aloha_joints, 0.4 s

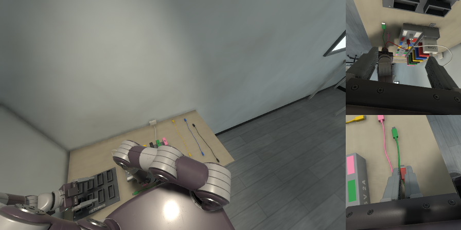R joints -48 78 17 94 -44 38 9, 253 -117 15, -6 -70 -72, -100 8 0, 12. L joints 50 28 43 100 -133 -49 -2, 298 281 192, 15 -67 -73, 99 8 13, 94. Torso joints 843. Base. Camera 14 -28 910, 61 -26 -75, -39 -92 0
[0.869, 0.492, 0.750, 1.742, -2.327, -0.853, -0.030, 1.00, -0.834, 1.353, 0.293, 1.645, -0.768, 0.658, 0.151, 0.13, 0.843, 0.000, 0.000, 0.000]

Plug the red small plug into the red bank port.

[0.867, 0.491, 0.749, 1.742, -2.326, -0.852, -0.029, 1.00, -0.832, 1.376, 0.290, 1.622, -0.765, 0.665, 0.146, 0.10, 0.842, 0.000, 0.000, 0.000]
